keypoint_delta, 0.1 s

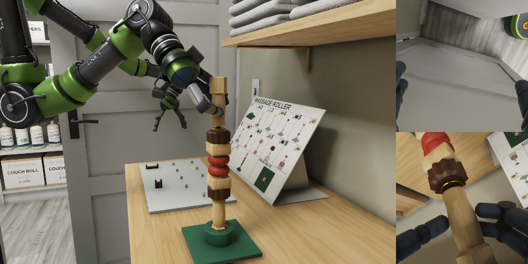R 49 84 561, 69 72 10, 12 -25 96, 26, tips 0 -22 129, 12 22 131, -12 21 131. L -136 271 1325, 0 100 0, -89 0 -46, 126, tips 0 75 145, 12 -74 147, -12 -74 147. Base. Camera 378, 0 22 98, 100 1 0

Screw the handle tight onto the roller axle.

R517500459489499590432497588t500500500i500500500m500500500 L500500500500500500500500500 B500500500
